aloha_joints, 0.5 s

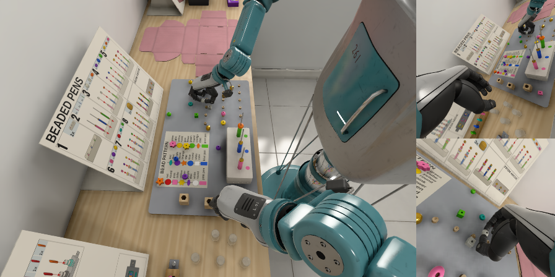R joints 66 38 -101 101 20 -70 102, 481 -191 13, 1 0 -100, 96 -28 1, 4, tips 18 32 107, 18 59 108, 7 44 71. L joints 95 84 -102 133 66 -47 27, 393 280 212, 0 0 -100, -86 50 0, 20, tips 15 -29 125, 24 -64 125, 7 -65 126. Torso joints 359. Base. Camera 438 398 660, 2 -55 -84, -100 -3 -1
[1.652, 1.469, -1.773, 2.327, 1.145, -0.817, 0.471, 0.21, 0.015, -0.029, 0.125, 0.024, -0.064, 0.125, 0.007, -0.065, 0.126, 1.144, 0.667, -1.765, 1.756, 0.341, -1.229, 1.783, 0.05, 0.018, 0.032, 0.107, 0.018, 0.059, 0.108, 0.007, 0.044, 0.071, 0.359, 0.000, 0.000, 0.000]

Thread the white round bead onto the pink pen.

[1.653, 1.470, -1.772, 2.328, 1.148, -0.818, 0.469, 0.21, 0.015, -0.029, 0.125, 0.024, -0.065, 0.125, 0.007, -0.065, 0.126, 1.260, 0.618, -1.703, 1.957, 0.472, -1.436, 1.732, 0.03, 0.018, 0.033, 0.106, 0.018, 0.057, 0.108, 0.006, 0.043, 0.071, 0.359, 0.000, 0.000, 0.000]
